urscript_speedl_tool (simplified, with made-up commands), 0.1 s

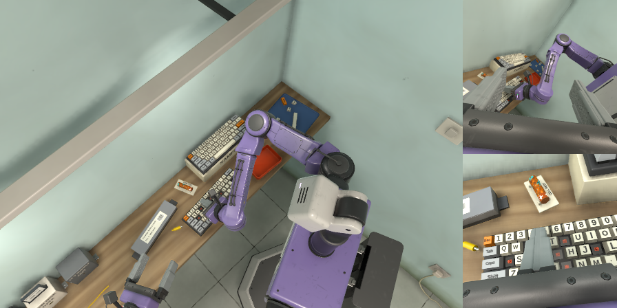R -141 1328 448, -57 66 49, 65 0 76, 0. L -226 992 164, 34 14 93, 88 -41 -26, 94. Base. Camera 1376, -2 89 45, 100 3 0

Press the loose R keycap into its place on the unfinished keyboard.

right: speedl(in_tool([0.168, 0.124, -0.045, 0.19, -0.06, -0.15]), a=5)
right: rq_move(214)
left: speedl(in_tool([0.000, 0.000, 0.000, 0.00, 0.00, 0.00]), a=5)
left: rq_move(0)
set_base([0.000, 0.000, 0.00])
